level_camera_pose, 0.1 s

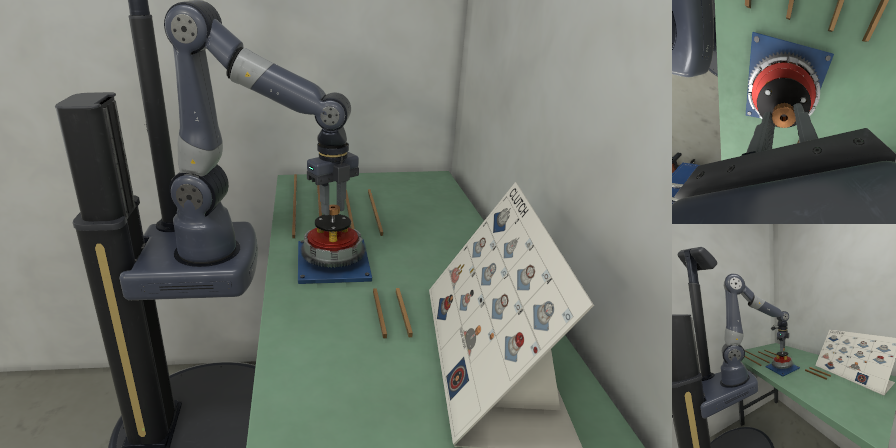R -8 506 1119, -1 100 0, 84 1 55, 30. Base. Camera 653, 0 44 90, 100 0 0
R498626530499600500584501555030 B500500500

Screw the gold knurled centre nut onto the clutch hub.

R498627529499600500584501555016
